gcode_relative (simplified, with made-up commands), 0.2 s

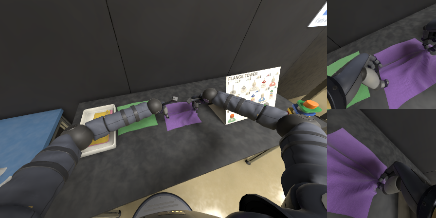R 629 -302 34, -1 -9 -100, 100 6 -1, 0, tips 16 39 123, 17 53 124, 7 45 63, -10 43 56, -22 41 51. L 595 -101 44, -2 -37 -93, -100 -4 4, 28, tips 15 -17 124, 15 -78 125, 6 -44 74, -10 -40 66, -21 -39 59. Base. Head -8 46. Camera 130 -12 580, 69 -10 -72, -14 -99 0

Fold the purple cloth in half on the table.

T2 G91 G1 X6.5 Y0.7 Z0.4 A-0.2 B-0.6 C-0.1 S28.0
T2 M100 (index) -0.3 1.1 0.0
